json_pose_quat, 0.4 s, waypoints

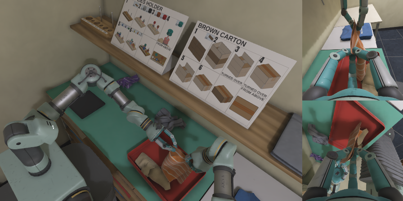R 484 -320 266, 7 34 -94, -100 6 -5, 0, tips 0 -10 148, 5 5 148, -5 5 147. L 491 -212 251, 15 -94 -31, -91 -25 32, 0, tips 0 8 148, 3 -7 147, -7 -5 148. Base. Camera 47 -437 1043, 53 46 -71, 70 -71 6
{"right": {"position": [0.484, -0.320, 0.266], "rotation": [0.144, -0.680, 0.712, 0.099], "gripper": 0.000, "thumb": [0.000, -0.010, 0.148], "index": [0.005, 0.005, 0.148], "middle": [-0.005, 0.005, 0.147]}, "left": {"position": [0.491, -0.212, 0.251], "rotation": [0.453, 0.697, -0.411, 0.374], "gripper": 0.000, "thumb": [0.000, 0.008, 0.148], "index": [0.003, -0.007, 0.147], "middle": [-0.007, -0.005, 0.148]}, "base": [0.000, 0.000, 0.000]}

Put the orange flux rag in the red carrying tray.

{"right": {"position": [0.518, -0.321, 0.258], "rotation": [0.150, -0.678, 0.714, 0.092], "gripper": 0.040, "thumb": [0.000, 0.021, 0.127], "index": [-0.028, -0.016, 0.116], "middle": [0.027, -0.015, 0.116]}, "left": {"position": [0.527, -0.213, 0.243], "rotation": [0.451, 0.703, -0.404, 0.373], "gripper": 0.041, "thumb": [0.000, -0.022, 0.127], "index": [-0.028, 0.016, 0.116], "middle": [0.027, 0.015, 0.116]}}
